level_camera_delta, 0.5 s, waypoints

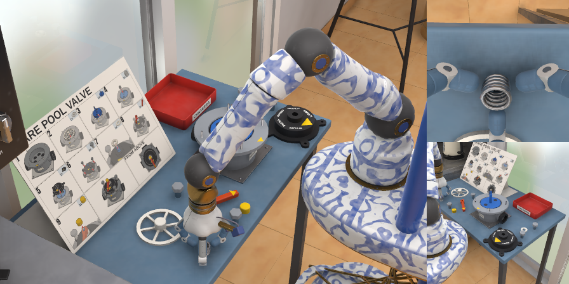R -25 1188 1017, 0 100 0, -87 0 -49, 39, tips 0 -28 132, 24 13 133, -24 13 132. Base. Camera 1195, 0 64 76, 100 0 0

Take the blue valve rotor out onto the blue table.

R501468503500500500492t500505500i495498500m504499500 B500500500
